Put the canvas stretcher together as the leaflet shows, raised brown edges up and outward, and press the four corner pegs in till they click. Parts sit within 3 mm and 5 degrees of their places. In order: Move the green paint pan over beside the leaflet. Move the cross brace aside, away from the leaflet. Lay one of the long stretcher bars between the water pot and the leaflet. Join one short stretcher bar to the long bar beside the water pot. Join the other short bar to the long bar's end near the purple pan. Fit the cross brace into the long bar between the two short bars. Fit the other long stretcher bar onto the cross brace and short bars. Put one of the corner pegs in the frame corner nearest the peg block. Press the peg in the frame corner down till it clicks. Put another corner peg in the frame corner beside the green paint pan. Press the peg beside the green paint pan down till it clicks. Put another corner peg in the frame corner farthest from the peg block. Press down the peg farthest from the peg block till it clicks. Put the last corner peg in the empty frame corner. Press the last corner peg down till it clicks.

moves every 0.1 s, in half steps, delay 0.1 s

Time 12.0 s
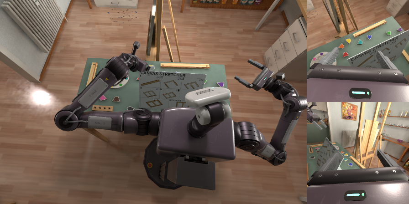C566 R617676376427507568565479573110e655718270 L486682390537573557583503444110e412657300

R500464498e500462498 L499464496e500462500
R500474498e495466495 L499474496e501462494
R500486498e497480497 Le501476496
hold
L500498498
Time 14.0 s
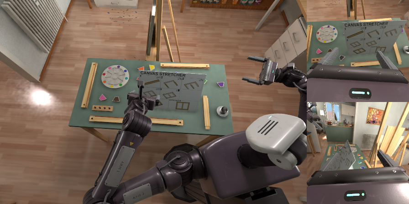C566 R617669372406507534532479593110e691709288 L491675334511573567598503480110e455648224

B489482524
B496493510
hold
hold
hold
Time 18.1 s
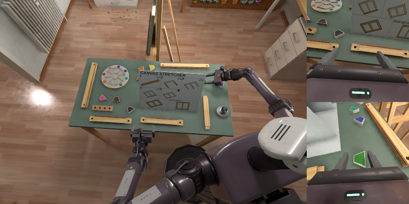C566 R595761411422559519524500597054e677707329 L483745315501562579600500499110e469647210

hold
R500518500500502500500
R498538502
R496542501
R498530502
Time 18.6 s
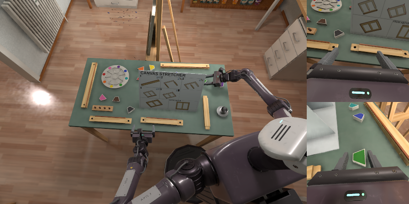C566 R595767411422559520525500597054e675708329 L484745315501562579600500499110e469647210

R500518498
hold
hold
R502498498500500502497 L502498498
hold
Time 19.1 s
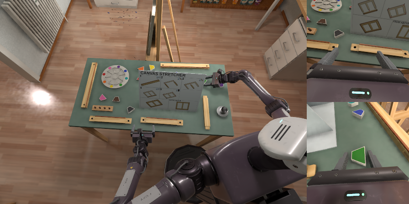C566 R595770411422559520525500597054e674709330 L484745315501562579600500499110e469647210

R502498500500500500500
R502498500500500500496
hold
R500498498500500500497
hold
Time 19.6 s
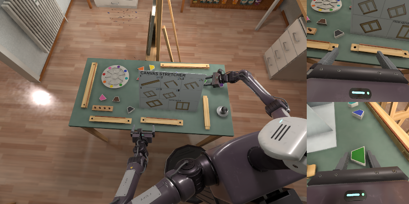C566 R595770412421558520524500597047e674709330 L484745315501562579600500499110e469647210

R502498498500500500497
hold
R502498498500500500497
hold
R502498498500500500497
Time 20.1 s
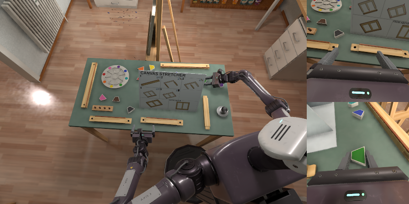C566 R595770412421559520524500597041e674709330 L484745315501562579600500499110e469647210

hold
R502500498500500500497
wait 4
R500478498
R494460499
R476460501
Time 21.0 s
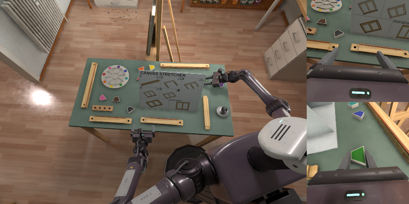C566 R594767412421559520524500597038e674709330 L484745315501562579600500499110e469647210

R455474499e477508509
R453492500e469512509
R464508502
R482520500
R495526497
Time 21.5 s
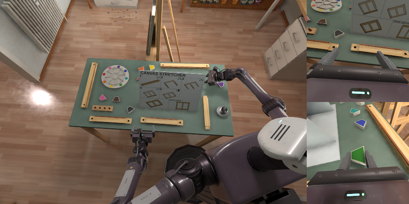C566 R584765412421559519524500597038e670710332 L483745315501562579600500499110e469647210

R502524498
R502520498
R502512498
hold
hold
